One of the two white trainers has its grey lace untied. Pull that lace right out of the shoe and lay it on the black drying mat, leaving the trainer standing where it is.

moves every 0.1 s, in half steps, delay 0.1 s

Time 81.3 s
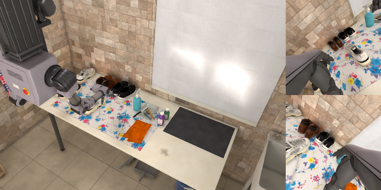C539 R423827639500600500550500587096t515488623i526605624m505606625r484606622l460602603e398757539 L325825656500600500450500413096t515512623i526395624m505394625r484394622l460398603e285763561

hold
B500504503
B498516509
B497531518
B495545527
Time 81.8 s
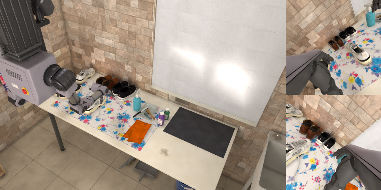C539 R415827643500600500548500588096t515488623i526605624m505606625r484606622l460602603e392758543 L317825658500600500453500412096t515512623i526395624m505394625r484394622l460398603e278763562

B493555533
B492560536
B493559536
B494555533
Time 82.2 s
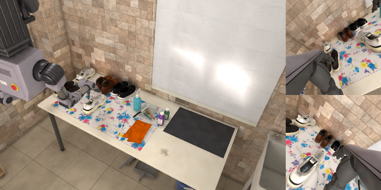C539 R385827656500600500540500592096t515488623i526605624m505606625r484606622l460602603e374757553 L286825663500600500460500408096t515512623i526395624m505394625r484394622l460398603e259763564

B495545528
B496532520
B498516510
hold
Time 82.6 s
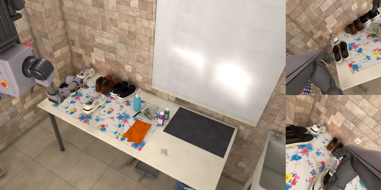C539 R359827666500600500533500594096t515488623i526605624m505606625r484606622l460602603e353757563 L259825665500600500467500406096t515512623i526395624m505394625r484394622l460398603e238763564

hold
hold
hold
hold
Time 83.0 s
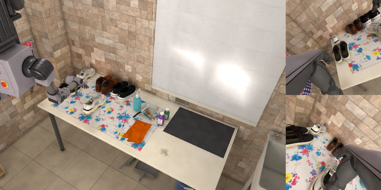C539 R359827666500600500533500594096t515488623i526605624m505606625r484606622l460602603e352757563 L260825665500600500467500406096t515512623i526395624m505394625r484394622l460398603e237763564

hold
Lt501500500i500499500
Lt524485503i501491496m500495499r500499500
Lt552455494i502480490m500483497r499490497l499497498
Lt558426475i504465475m500470490r498479491l499494496
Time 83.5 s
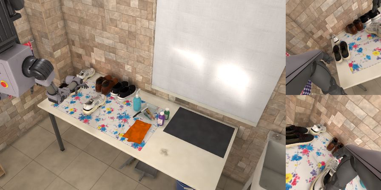C539 R359827666500600500533500594096t515488623i526605624m505606625r484606622l460602603e352757563 L260825665500600500467500406096t528505625i526391623m505391625r484393622l460398603e237763564

Lt530411456i504468474m500462481r497474486l497486489
Lt495425457i502481483m500476486r497474481l496480482
Lm500487489l497486486
Lt485483491i500497496m500493493r499489490
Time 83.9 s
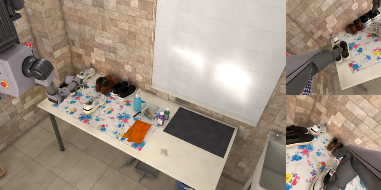C539 R359827666500600500533500594096t515488623i526605624m505606625r484606622l460602603e352757563 L260825665500600500467500406033t567404577i530359600m505352608r480360602l456380588e237763564

Lt490493497
Lt493496498i500498497l500498498
Rm500490500r500497501 Lr500499498
Rm500466493r502477499l503488505
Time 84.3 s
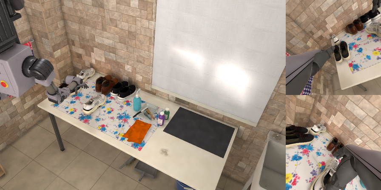C539 R359827666500600500533500594096t515488623i526605624m505604625r484606622l460602603e352757563 L260825665500600500467500406028t556396574i530360601m505347602r480355598l456378585e237763564

Rm500445471r505442480l509458503 Lr500498498
Ri500499500m500450457r504440455l513438480 Lr500499498
Rm500472461r502461449l509451456
Rl504478455
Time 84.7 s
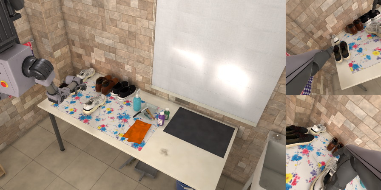C539 R359827666500600500533500594072t515488623i526604625m505545585r489541582l473540586e352757563 L260825665500600500467500406028t556396574i530360601m505347602r480355597l456378585e237763564

Ri500501500m500497492
Rm500500495r500500494
Rl500500497
R504498504502502498500m500501497
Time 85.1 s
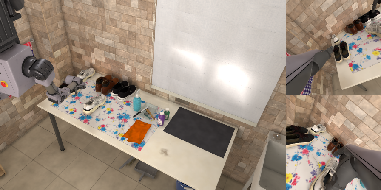C539 R359827666500600500533500594072t515488623i526605624m505543576r489540567l473538561e352757563 L260825665500600500467500406028t556396574i530360601m505347602r480355597l456378585e237763564

R513492511506504497500
R522482522513508493500
R533474534519510490500
R539462547525514489500
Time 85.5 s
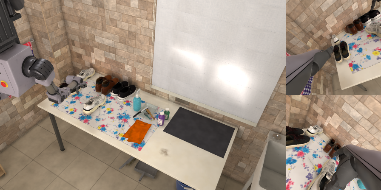C539 R363824670505600508538491592072t515488623i526605625m505544574r489540566l473538559e353757564 L260825665500600500467500406028t556396574i530360601m505347602r480355597l456378585e237763564

R548450556532514485500
R553436564540514484500
R555420570546512485500
R551406572552508486500
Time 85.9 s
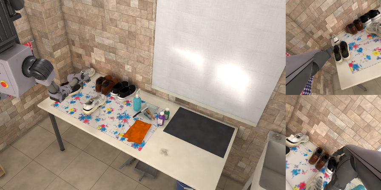C539 R373813682515594530544467584072t515488623i526605625m505544574r489540566l473538559e354756566 L260825665500600500467500406028t556396574i530360601m505347602r480355597l456378585e237763564

R542392575558502486500
R530380572560492486500
R517370568560484488500
R501368563557474490500
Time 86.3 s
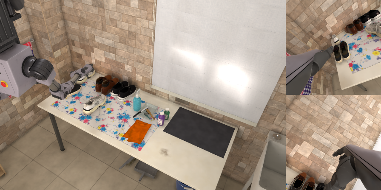C539 R382789699522573564538433564072t515488623i526605625m505544574r489540566l473538559e356754571 L260825665500600500467500406028t556396574i530360601m505347602r480355597l456378585e237763564

R484370555551462491500
R469382541541454492500e513484526
R461392530531446495500
R452416519515442496500
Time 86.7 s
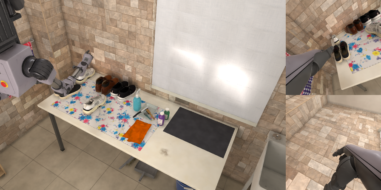C539 R375759711498544590515411544072t515488623i526605625m505544574r489540566l473538559e360750578 L260825665500600500467500406028t556396574i530360601m505347602r480355597l456378585e237763564

R455440507498442496500
R462462498482446496500
R473480491468452497500
R490498483456462495500
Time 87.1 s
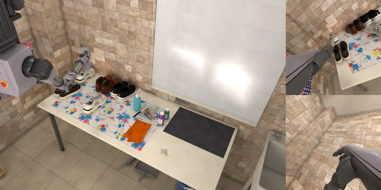C539 R366751711469550581496414551072t515488623i526605625m505544574r489540566l473538559e362747582 L260825665500600500467500406028t556396574i530360601m505347602r480355597l456378585e237763564

R509506475444474496500
R527510471436486497500
R544512467434500497500
R556510462434514497500
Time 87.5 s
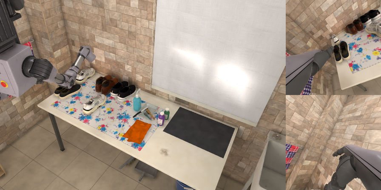C539 R369753705459577550484441579072t515488623i526605625m505544574r489540566l473538559e365742587 L260825665500600500467500406028t556396574i530360601m505347602r480355597l456378585e237763564

R565504457434526495500
R567496457440534495500
R571490455444540496500
R567484455452544497500
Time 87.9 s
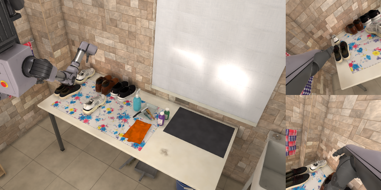C539 R385754693468594515505486599072t515488623i526605625m505544574r489540566l473538559e368736592 L260825665500600500467500406028t556396574i530360601m505347602r480355597l456378585e237763564

R561480456460546496500
R555478460466544496500
R544480465472538497500
R537482470478534496500
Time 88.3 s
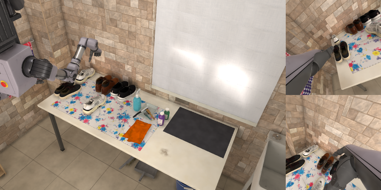C539 R395750685472596501533509594072t515488623i526605625m505544574r489540566l473538559e369734594 L260825665500600500467500406028t556396574i530360601m505347602r480355597l456378585e237763564

R527484477484526496500
R518490484488520497500
R511494491494510499500
R504498496498504500500
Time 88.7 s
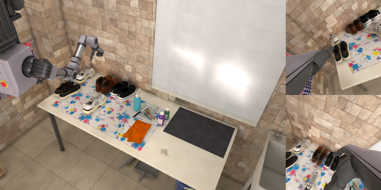C539 R401748680473596496550517585072t515488623i526605625m505544574r489540566l473538559e369732596 L260825665500600500467500406028t556396574i530360601m505347602r480355597l456378585e237763564

hold
hold
L543496513490512495500
L584494523483524488500
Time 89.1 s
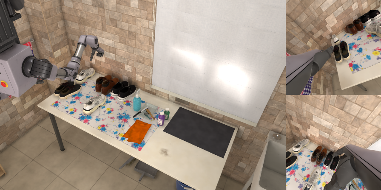C539 R401748680473596496551517585072t515488623i526605625m505544574r489540566l473538559e369732596 L262825665501600497465498407028t556396574i530360601m505347602r480355597l456378585e239763566

L607484532484530484500
L602478525484532484500
L597472519488532485500
L595464518490534483500
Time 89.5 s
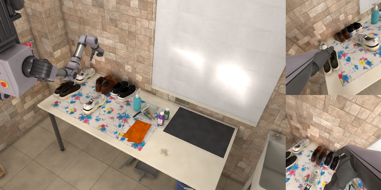C539 R401747680473596496551517585072t515488623i526605625m505544574r489540566l473538559e369732596 L284820670510598485444493418028t556396574i530359601m505347602r480355597l456378585e251764579

L591460514492534483500
L587456514494534483500
L584452509498534482500
L580448507498534482500
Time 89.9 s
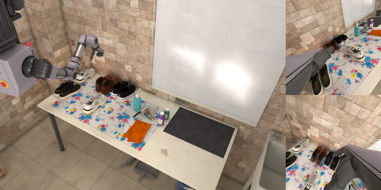C539 R401747680474596496551517585072t515488623i526605625m505544574r489540566l473538559e369732596 L301813672516596478427497432028t556396574i530359600m505347602r480355597l456378585e258762588

L578444504500534482500
L576444504502534482500
L568444501502534484500
L564442501504534484500
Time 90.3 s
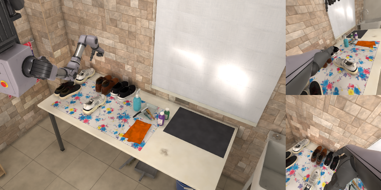C539 R401747680473596496550517585072t515488623i526605625m505544574r489540566l473538559e369732596 L317801673522594475412507452028t556396574i530359600m505347602r480355597l456378585e266758596

L563438499504534482500
L559440496504532482500
L557436496506534483500
L553438494508534483500
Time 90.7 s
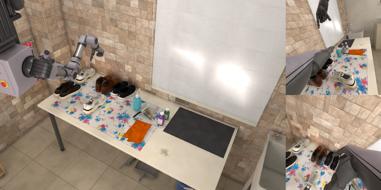C539 R401747680473596496550517585072t515488623i526605625m505544574r489540566l473538559e369732596 L332787672527592472405521479028t556396574i530359600m505347602r480355597l456378585e275752606

L549436493508532483500
L547436491508532481500
L545434491510532481500
L541436488510532483500
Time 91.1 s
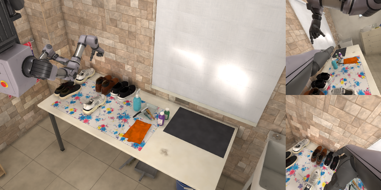C539 R401747680473596496550517585072t515488623i526605625m505544574r489540566l473538559e369732596 L342773670532590471406534504028t556396574i530359600m505347602r480355597l456378585e281746612

L540436488510532483500
L536442488510530483500
L521462492505518489500
L508486497
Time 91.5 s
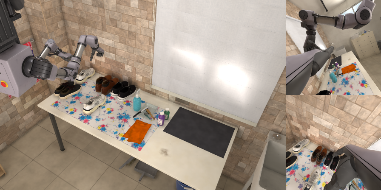C539 R401747680473596496550517585072t515488623i526605625m505544574r489540566l473538559e369732596 L349762668536589471413543524028t556396574i530359600m505347602r480355597l456378585e285741616

hold
L500500500500500500500
hold
R500502500 L500504500
R500508500e500508500 L500510500e500510500
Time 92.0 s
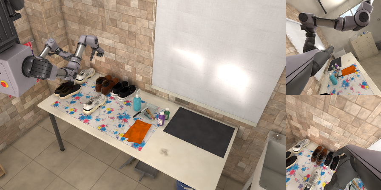C539 R401747680473596496550517585072t515488623i526605625m505544574r489540566l473538559e369732596 L349762668536588470413543525028t556396574i530359600m505347602r480355597l456378585e286741616

R500518500e500518502 L500518500e500518500
R500524500e500524502 L498524500e500526500
R500528500e500528502 L500528500e500530500
R500536500e500536500 L500536500i500498497e500538500
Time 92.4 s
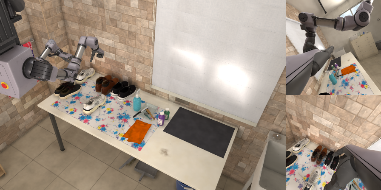C539 R401751680473596496550517585072t515488623i526605625m505544574r489540566l473538559e370737596 L349766668536588470413543524028t556396574i530359600m505347602r480355597l456378585e285745616

R500542500e500542500 L500542498e500542500
R500548500e500544500 L500548500e500544500
R500552500e498546498 L500552500e498544500
R500552500e498546498 L500550500e498544500
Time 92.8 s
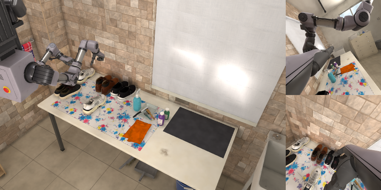C539 R401759680473596496550517585072t515488623i526605625m505544574r489540566l473538559e369743596 L349774668536588470413543524028t556396574i530360601m505347602r480355597l456378585e285752616

R500548500e500544498 L500546500e500544500
R500544500e500544500 L500542500e500544500
R500542500e500542500 L500542500e500544500
R500540500e500542500 L500542500e500542500
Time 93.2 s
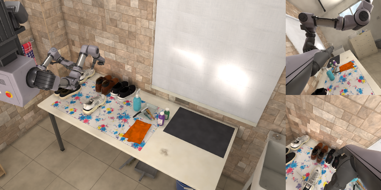C539 R401771680473596496550517585072t515488623i526605625m505544574r489540566l473538559e369755595 L349785668536588470413543524028t556396574i530360601m505347602r480355597l456378585e285764616

R500542500e500542500 L500542500e500542500
R500540500e500542500 L500540500e500542500
R500542500e500542500 L500542500e500542500
R500542500e500542500 L500542500e500542500
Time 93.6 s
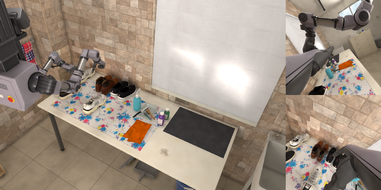C539 R401778680473596496550517585072t515488623i526605625m505544574r489540566l473538559e369762595 L349793668536588470413543524028t556396574i530360601m505347602r480355597l456378585e285770616

R500540500e500542500 L500540500e500542500
R500544500e500544500 L500544500e500544500
R500544500e500544500 L500544500e500544500
R500542500e500542500 L500540500e500542500
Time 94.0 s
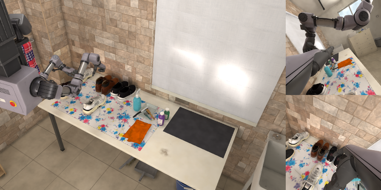C539 R401787680473596496550517585072t515488623i526605625m505544574r489540566l473538559e369771595 L349802668536588470413543524028t556396574i530360601m505347602r480355597l456378585e285779616

R500544500e500544500 L500544500e500542500
R500544500e500544500 L500544500e500542500
R500542498e500542500 L500542500e500542500
R500540500e500542500 L500540500e500542500
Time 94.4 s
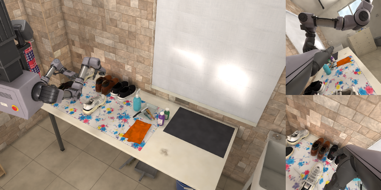C539 R401796680473596496550517585072t515488623i526605625m505544574r489540566l473538559e369780595 L349811668536588470413543524028t556396574i530360601m505347602r480355597l456378585e285788616

R500540500e500542500 L500540500e500542500
R500540500e500540502 L500542500e500542500
R500540500e500540502 L500540500e500542500
R500544500e500542500 L500544500e500542500
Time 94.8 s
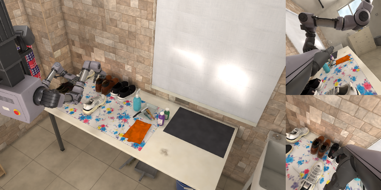C539 R401805680473596496550517585072t515488623i526605625m505544574r489540566l473538559e369789595 L349819668536588470413543524028t556396574i530360601m505347602r480355597l456378585e285797616

R500544500e500542500 L500542500e500542500
R500542500e500542500 L500540500e500542500
R500542500e500542500 L500542502e500542500
R500540500e500540502 L500540500e500542500
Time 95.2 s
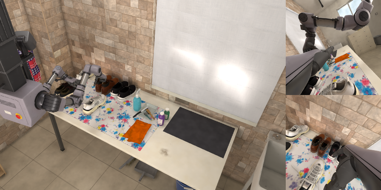C539 R401815680473596496550517585072t515488623i526605625m505544574r489540566l473538559e369800595 L349829668536588470413543524028t556396574i530360601m505347602r480355597l456378585e285808616

R500540500e500542500 L500542500e500542500
R500542500e500542500 L500544500e500544500
R500542500e500542500 L500542500e500542500
R500544500e500542500 L500542500e500542500
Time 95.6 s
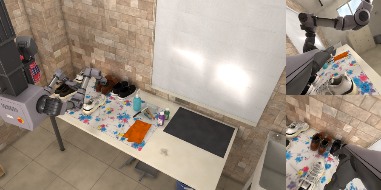C539 R401824680473596496550517585072t515488623i526605625m505544574r489540566l473538559e369808595 L349838668536588470413543524028t556396574i530360601m505347602r480355597l456378585e285817616

R500544500e500542500 L500542500e500544500
R500542500e500542500 L500542500e500542500
R500542500e500542500 L500544500e500542500
R500540500e500542500 L500542500e500542500
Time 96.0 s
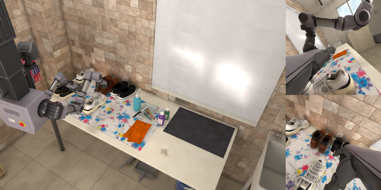C539 R401832680473596496550517585072t515488623i526605625m505544574r489540566l473538559e369815595 L349846668536588470413543524028t556396574i530360601m505347602r480355597l456378585e285823616

R500540500e500542500 L500540500e500542500
R500542500e500542500 L500542500e500542500
R500542500e500542500 L500540500e500542500
R500536500e500540502 L500536500e500542500
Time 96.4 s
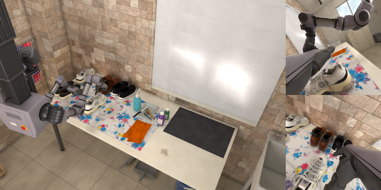C539 R401840680473596496550517585072t515488623i526605625m505544574r489540566l473538559e369824595 L349855668536588470413543524028t556396574i530360601m505347602r480355597l456378585e285832616

R500526500e500534504 L500528500e502538500
R500520500e500526504 L502520500e502528500
R500514500e500514502 L502512500e500516500
L500508500
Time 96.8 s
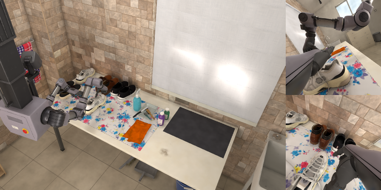C539 R401846680473596496550517585072t515488623i526605625m505544574r489540566l473538559e370831596 L349861668536588470413543524028t556396574i530360601m505347602r480355597l456378585e286840616

hold
hold
hold
Rt500502501i500498501 L530520485
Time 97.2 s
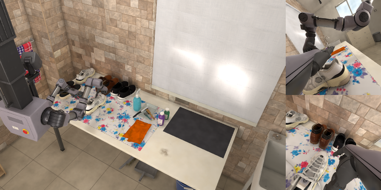C539 R401847680473596496550517585072t515488623i526605625m505544574r489540566l473538559e370832596 L349862668536588470413543524028t556396574i530359601m505347602r480355597l456378585e286841616

Rt500505501i499494501 L555538472
Rt500509501i499491501 L562546467
Rt500511501i499490500 L547546475
R498500502t500512501i499490500 L525546489
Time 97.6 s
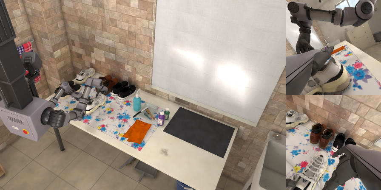C539 R401847680474596496551517585060t515495624i525595626m505544574r489540566l473538559e370832596 L360870662536588470413543524028t556396574i530359600m505347602r480355597l456378585e292840612

Ri499490500 L508548497
Rt500504499i499490500 L502544500
Rt500501498i499489500 L500538500
Rt500504499i499489500 L500536498i500499499
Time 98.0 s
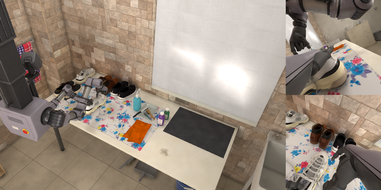C539 R401847680473596496550517585045t515504625i524584626m505544574r489540566l473538559e369832596 L361877662537588470414544524030t556396574i530356597m505347602r480355597l456378585e292840612

Rt500508500i499489500 L498538498t499500500i500503503
Rt500510500i499489500 L498534496i500503504r500501502
Rt500510500i499489500 Li499505506r500502503
Rt500509500i499489500 Lt500500501i499504505r500503504l501503504
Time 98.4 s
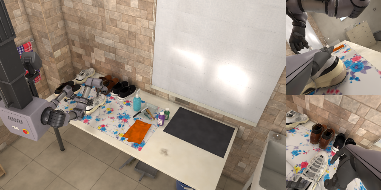C539 R401847680473596496550517585030t515513625i523570626m505544574r489540566l473538559e369832596 L362880662540587471416547526032t556396574i531352590m505347602r480352594l455375582e292840613

Rt500509500i500494500 Lt498499501i499506507r500504505
Rt500510500i500494500 Lt499499501m500500499r501505505l501504505
Rt500511500 Li499506507r501505506
R500500496t500511500 Lt499500500i499507508m500500499l501505506
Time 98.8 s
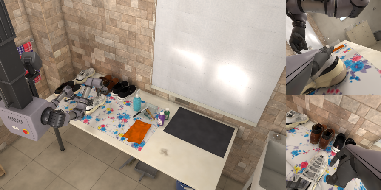C539 R401847680473596496550517585014t515524625i522561626m505544574r489540566l473538559e369832596 L362880663540587472416547526031t556396575i531353591m505347602r480353594l455376582e291840613

Rt500508498i499491497m500500499r500500499 Lt498499500m500500501r501505506
R500502496t500501500i500500499m500499500r500501500 Li499507508m500500501r501506507l501505506
Rt500501500i500502500 Li499507509l501505506
Rt500506499i500497499m500500499 Lt499499500i499507509r501507508l501505506
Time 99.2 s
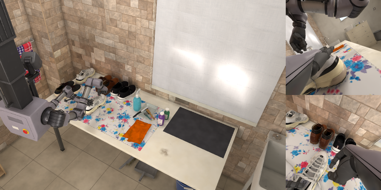C539 R401847680473596496550517585003t515532624i521556624m505543574r489540566l473538559e369832596 L362880663541587472416548526031t557397575i531355593m505346602r480353595l455377584e291840613

Rt501516495i499486495m500500497r500500497l500500498 Lt498499500i499508509l501505506
R482512500498498502500t500501500i500501500m500501500r500499500l500500501 Li499508509r501507508l501505506
R453532507498494504500i501507502l500500501 Lt495498500i499507509r501507508
R437546509496492504500t500493502m500500502l500500501 Lt496498500r501507508
